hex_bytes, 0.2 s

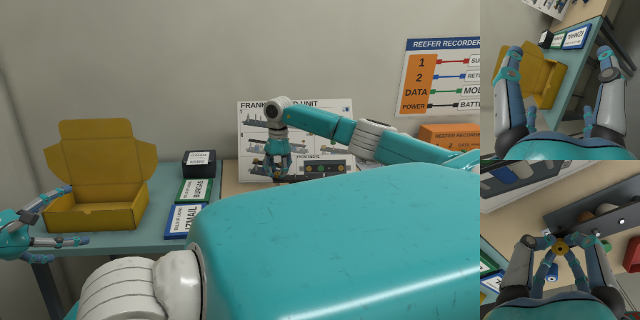R 108 452 930, 0 100 0, 40 0 -92, 21, tips 0 -17 123, 17 0 123, 0 17 123, -17 0 123. L -366 349 517, 38 37 85, 87 19 -46, 126, tips 0 73 123, 73 0 123, 0 -73 123, -73 0 123. Base. Camera 532, -1 40 92, 100 3 0

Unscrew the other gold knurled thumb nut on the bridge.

7FF8027F48037FE2ADF378008008007F380D7F380D7F27F380E80D7F3800800800800800800000800800800800800800800800800800800800800800800
